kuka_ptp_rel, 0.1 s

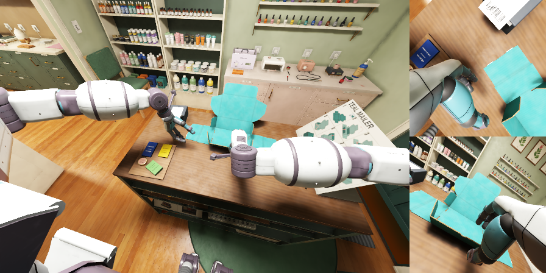R joints 82 38 -105 132 8 -92 102, 545 -21 121, 34 0 -94, 94 0 34, 67, tips 22 14 153, 30 103 155, 6 101 155. L joints 87 65 -97 110 92 -64 128, 575 237 100, -4 -81 -59, -4 -59 81, 83, tips 22 -11 153, 30 -127 154, 6 -102 155. Torso joints 562. Base. Head 14 49. Camera 113 20 660, 64 16 -75, 25 -97 0

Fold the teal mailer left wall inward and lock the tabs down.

R: PTP_REL {A1 -0.23, A2 -0.41, A3 -0.27, A4 -0.47, A5 -0.34, A6 -0.44, A7 0.65}
R: GRIP(59.0)
R: SET_thumb({thumb_x 0.0, thumb_y 2.2, thumb_z 0.0})
R: SET_index({index_x 0.0, index_y -2.1, index_z 0.0})
R: SET_middle({middle_x 0.0, middle_y -1.5, middle_z 0.0})
L: PTP_REL {A1 -0.07, A2 -0.06, A3 -0.06, A4 -0.14, A5 0.06, A6 0.04, A7 -0.10}
L: GRIP(81.6)
